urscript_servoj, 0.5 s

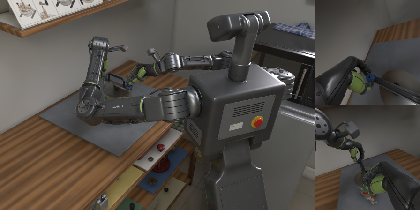R joints 80 -1 -81 100 33 -71 121, 434 243 234, 2 72 -70, 100 -2 1, 0, tips 16 41 124, 24 50 125, 6 48 123, -10 42 61, -21 41 55. L joints 58 50 -32 94 57 -87 16, 566 331 218, 1 0 -100, -99 14 0, 25, tips 14 -26 124, 24 -66 125, 7 -65 125, -10 -40 66, -22 -39 60. Torso joints 442. Base. Camera -716 611 933, 76 -33 -56, -37 -93 5
servoj([1.3879, -0.0168, -1.4053, 1.7527, 0.5747, -1.2326, 2.1046]) # right
rq_move(255) # right
set_thumb([0.016, 0.041, 0.124]) # right
set_index([0.024, 0.050, 0.125]) # right
set_middle([0.006, 0.048, 0.123]) # right
set_ring([-0.010, 0.042, 0.061]) # right
set_little([-0.021, 0.041, 0.055]) # right
servoj([1.0184, 0.8725, -0.5516, 1.6341, 0.9980, -1.5133, 0.2748]) # left
rq_move(189) # left
set_thumb([0.014, -0.026, 0.124]) # left
set_index([0.024, -0.066, 0.125]) # left
set_middle([0.007, -0.065, 0.125]) # left
set_ring([-0.010, -0.040, 0.066]) # left
set_little([-0.022, -0.039, 0.060]) # left
set_torso([0.442])
set_base([0.000, 0.000, 0.0000])

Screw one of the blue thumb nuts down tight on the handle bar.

servoj([1.3795, -0.0187, -1.4152, 1.7464, 0.5745, -1.2304, 2.1038]) # right
rq_move(254) # right
set_thumb([0.016, 0.045, 0.123]) # right
set_index([0.023, 0.048, 0.124]) # right
set_middle([0.006, 0.049, 0.124]) # right
servoj([1.0395, 0.8659, -0.5287, 1.4997, 1.2187, -1.4819, -0.1370]) # left
rq_move(241) # left
set_thumb([0.016, -0.038, 0.121]) # left
set_index([0.023, -0.061, 0.124]) # left
set_middle([0.006, -0.059, 0.123]) # left
set_ring([-0.010, -0.041, 0.063]) # left
set_little([-0.021, -0.039, 0.058]) # left
set_base([0.000, 0.000, -0.0002])
